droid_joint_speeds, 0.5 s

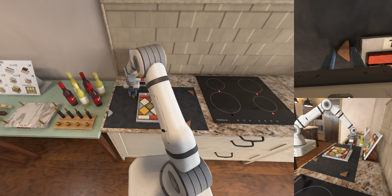R joints -19 47 87 0 46 25, 637 203 935, 0 0 -100, -10 -99 0, 37. Torso joints 574. Base. Camera 2 144 1603, 66 -5 -75, -8 -100 0

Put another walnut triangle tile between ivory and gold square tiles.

[0.00, 0.00, 0.00, 0.00, 0.00, -0.02, 1.00, 0.000, 0.000, 0.000, 0.000]
